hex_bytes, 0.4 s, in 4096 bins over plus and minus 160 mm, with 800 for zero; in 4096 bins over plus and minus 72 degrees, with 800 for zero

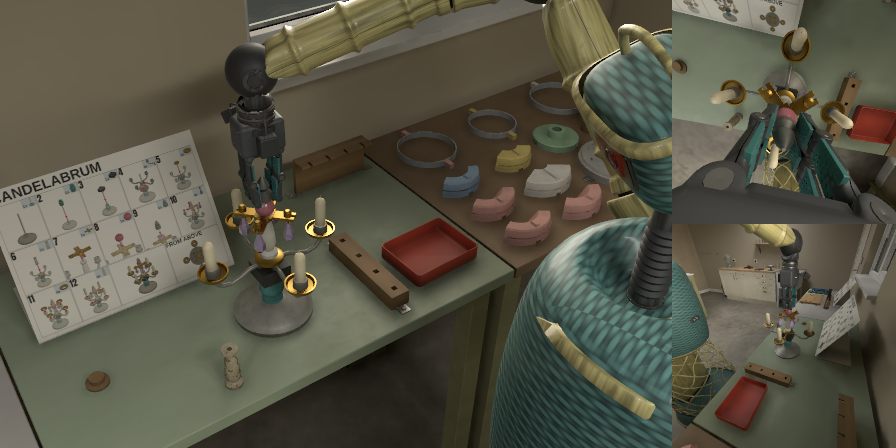R -141 769 1107, 0 100 -1, 88 0 47, 27. Camera 1062, -1 61 79, 100 1 0

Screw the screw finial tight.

8008017FA8077FECEFCF4
